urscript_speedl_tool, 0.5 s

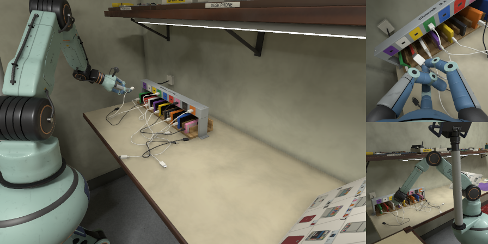R -299 378 1106, 78 51 37, -12 70 -71, 10, tips 0 29 103, 5 0 143, -5 0 142. Base. Camera 536, 0 46 89, 100 -1 0

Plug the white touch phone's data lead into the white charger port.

speedl(in_tool([-0.069, -0.083, 0.101, -0.59, 0.17, 0.19]), a=5)
rq_move(224)
set_thumb([0.000, 0.000, 0.000])
set_index([0.000, 0.000, 0.000])
set_middle([0.000, 0.000, 0.000])
set_base([0.000, 0.000, 0.000])
